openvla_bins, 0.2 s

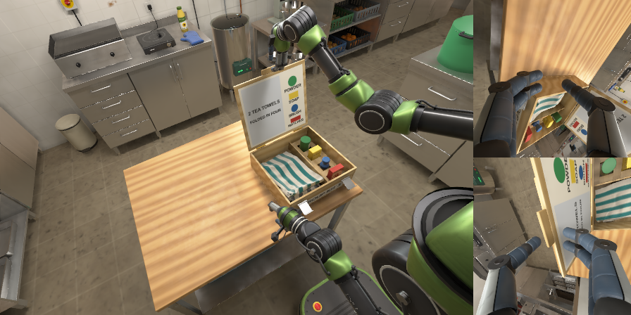R 146 -375 909, -7 35 93, 34 89 -31, 34, tips 0 -26 145, 12 25 147, -12 25 147. L 145 208 844, -20 10 97, -64 -77 -5, 30, tips 0 24 145, 12 -23 147, -12 -23 146. Base. Camera 952, -11 -64 -76

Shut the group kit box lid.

125 130 141 128 128 128 69 128 128 128 128 128 128 128 128 128 128 128 128 128 128 128 61 128 128 128 128 128 128 128 128 128 128 128 128
